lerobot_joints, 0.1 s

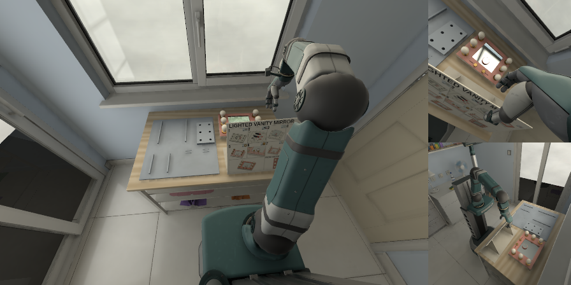R joints 18 20 82 69 -13, 541 -152 1094, -48 2 -87, 87 -11 -48, 60, tips 15 9 125, 24 84 125, 6 84 125. Torso joints 583. Base. Head -5 52. Camera 15 166 1528, 61 -6 -79, -9 -100 0
{"j1.pos": 18.4, "j2.pos": 20.2, "j3.pos": 82.3, "j4.pos": 69.2, "j5.pos": -12.5, "grip.pos": 62, "thumb_x.pos": 15.4, "thumb_y.pos": 9.3, "thumb_z.pos": 124.6, "index_x.pos": 23.7, "index_y.pos": 83.8, "index_z.pos": 125.1, "middle_x.pos": 6.1, "middle_y.pos": 84.5, "middle_z.pos": 125.1, "t1.pos": 583.0, "forward.pos": 0.0, "left.pos": 0.0, "turn_left.pos": 0.0, "pan.pos": -5.1, "tilt.pos": 51.9}

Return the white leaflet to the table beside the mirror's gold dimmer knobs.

{"j1.pos": 19.7, "j2.pos": 13.6, "j3.pos": 86.9, "j4.pos": 63.8, "j5.pos": -5.7, "grip.pos": 63, "thumb_x.pos": 15.5, "thumb_y.pos": 8.8, "thumb_z.pos": 124.6, "index_x.pos": 23.7, "index_y.pos": 84.1, "index_z.pos": 125.1, "middle_x.pos": 6.1, "middle_y.pos": 84.8, "middle_z.pos": 125.1, "t1.pos": 583.0, "forward.pos": 0.0, "left.pos": 0.0, "turn_left.pos": 0.0, "pan.pos": -5.2, "tilt.pos": 51.9}
